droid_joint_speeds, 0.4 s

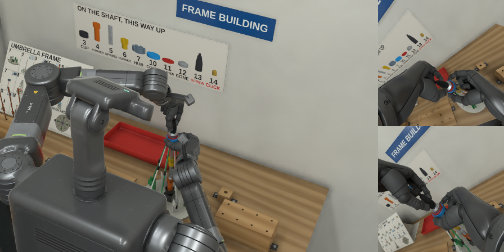R joints 31 9 -41 107 -3 -48 109, 547 74 281, 41 88 -26, 91 -42 0, 22, tips 16 21 124, 16 72 125, 6 45 62, -11 43 56, -22 42 51. L joints 103 29 -90 97 66 -80 70, 548 80 331, -2 0 -100, -100 0 2, 11, tips 15 -29 124, 16 -66 125, 7 -45 69, -10 -41 61, -21 -40 56. Torso joints 280. Base. Camera -572 -457 1247, 74 32 -59, 44 -90 6

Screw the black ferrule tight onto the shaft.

[0.00, 0.00, 0.00, 0.00, 0.00, 0.00, 0.00, 0.92, 0.000, 0.000, 0.000, 0.000, 0.000, 0.000, 0.000, 0.000, 0.000, 0.000, 0.000, 0.000, 0.000, 0.000, 0.000, 0.00, 0.00, 0.00, 0.00, 0.00, 0.00, 0.00, 1.00, -0.006, -0.033, -0.007, 0.005, 0.035, -0.007, 0.000, 0.000, 0.000, 0.000, 0.000, 0.000, 0.000, 0.000, 0.000, 0.000, 0.000, 0.000, 0.000]
